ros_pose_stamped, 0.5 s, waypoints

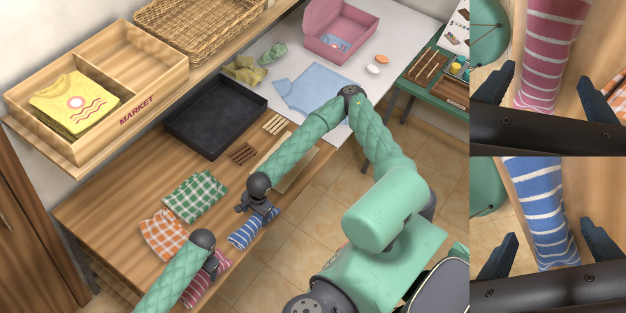R 519 -81 872, 0 0 -100, 100 6 0, 80. L 504 208 873, 0 0 -100, 100 5 0, 80. Base. Camera -25 700 2474, 39 -46 -80, -73 -68 4
right_pose: {position: {x: 0.5189, y: -0.0809, z: 0.8720}, orientation: {x: 0.687, y: 0.727, z: -0.002, w: 0.001}}
right_gripper: {position: 0.0796}
left_pose: {position: {x: 0.5037, y: 0.2081, z: 0.8728}, orientation: {x: -0.688, y: -0.725, z: 0.001, w: 0.000}}
left_gripper: {position: 0.0802}
base: {forward: 0.0000, left: 0.0000, turn_left: 0.000}

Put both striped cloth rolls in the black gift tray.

right_pose: {position: {x: 0.5179, y: -0.0805, z: 0.8213}, orientation: {x: 0.689, y: 0.725, z: 0.000, w: 0.001}}
left_pose: {position: {x: 0.5011, y: 0.2080, z: 0.8216}, orientation: {x: -0.688, y: -0.726, z: 0.001, w: 0.000}}
